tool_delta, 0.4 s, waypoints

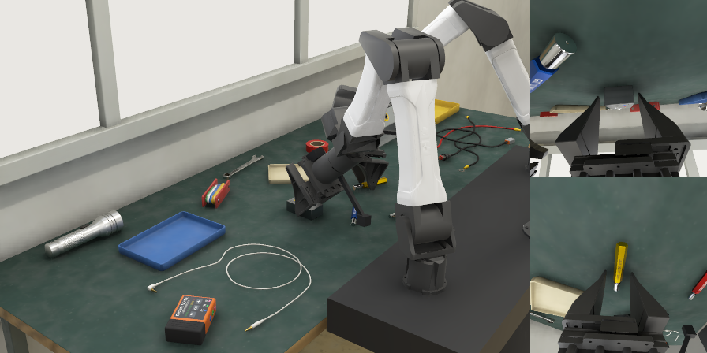R 241 636 1418, -23 96 -13, 47 0 -88, 41. L 92 632 1278, -53 69 50, -69 0 -72, 65. Camera 649, 0 40 92, 100 1 0

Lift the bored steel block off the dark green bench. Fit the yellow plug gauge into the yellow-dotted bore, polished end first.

R500500500500501500463 L500500500500499500465
